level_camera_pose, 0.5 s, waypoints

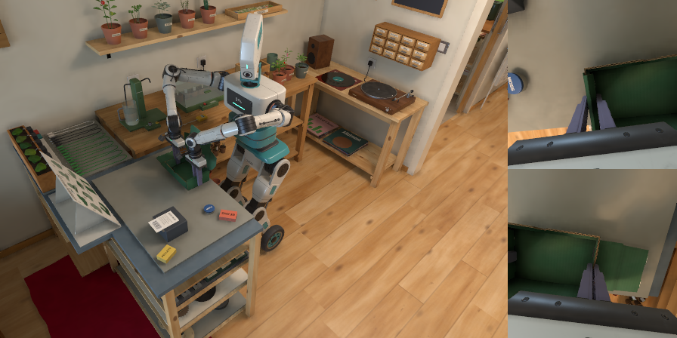R -371 1262 1586, -1 100 0, -65 0 76, 3. L -235 1270 1428, 5 100 -5, -65 7 75, 20. Base. Camera 1307, 3 63 77, 100 -5 0
R407815647499600500435500576003 L441817607505600495435507575020 B500500500

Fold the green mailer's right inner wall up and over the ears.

R407820646500600500435500576004 L440815607504600496435506575020
